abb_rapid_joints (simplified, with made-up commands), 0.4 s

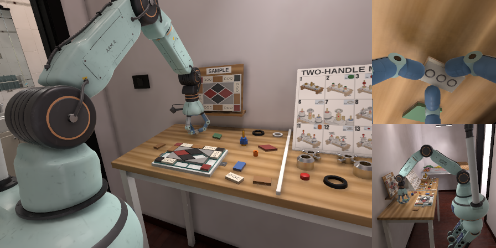R joints 1 38 90 1 43 2, 539 -4 26, 1 1 -100, 100 -6 1, 26, tips 0 -20 131, 20 10 133, -20 9 133. Torso joints 275. Base. Camera -230 -426 348, 81 49 -30, 49 -87 -11
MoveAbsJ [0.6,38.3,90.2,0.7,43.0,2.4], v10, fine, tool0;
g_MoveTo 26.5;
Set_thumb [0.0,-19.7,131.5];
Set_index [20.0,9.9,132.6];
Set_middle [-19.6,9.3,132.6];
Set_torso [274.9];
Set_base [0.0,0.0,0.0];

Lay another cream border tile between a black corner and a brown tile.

MoveAbsJ [0.2,26.8,108.8,0.7,35.9,1.6], v300, fine, tool0;
g_MoveTo 11.5;
Set_thumb [0.0,-17.4,129.7];
Set_index [12.1,7.0,128.6];
Set_middle [-11.7,7.2,128.7];
